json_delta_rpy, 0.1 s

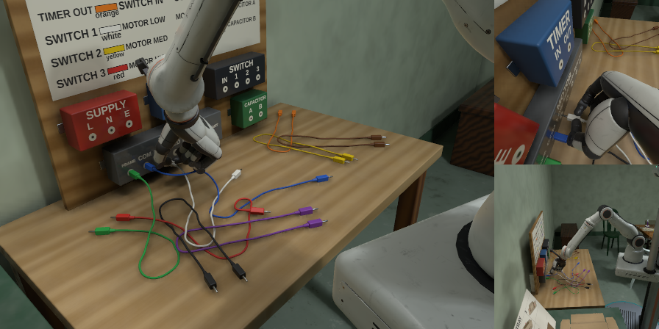R 728 226 48, 39 41 -82, 32 -90 -30, 0, tips 23 51 154, 26 79 157, 10 64 89, -14 62 79, -31 60 72. Base. Camera -104 423 497, 79 -37 -48, -44 -90 -4

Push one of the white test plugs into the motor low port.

{"arm": {"position": {"x": 1.0, "y": -0.5, "z": -0.2}}}
